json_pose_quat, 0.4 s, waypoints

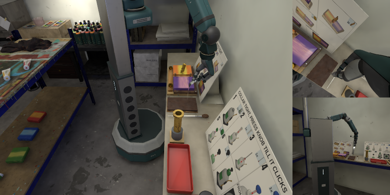R 160 -522 207, -49 35 -80, 65 -46 -60, 0, tips 15 40 124, 17 53 126, 6 43 72. Base. Camera -360 -1125 735, 29 72 -64, 91 -42 -6
{"arm": {"position": [0.160, -0.522, 0.207], "rotation": [0.282, -0.842, -0.437, 0.146], "gripper": 0.000, "thumb": [0.015, 0.040, 0.124], "index": [0.017, 0.053, 0.126], "middle": [0.006, 0.043, 0.072]}, "base": [0.000, 0.000, 0.000]}

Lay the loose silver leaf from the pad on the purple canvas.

{"arm": {"position": [0.171, -0.483, 0.203], "rotation": [0.242, -0.718, -0.619, 0.206], "thumb": [0.015, 0.042, 0.124], "index": [0.017, 0.051, 0.125], "middle": [0.006, 0.043, 0.073]}}
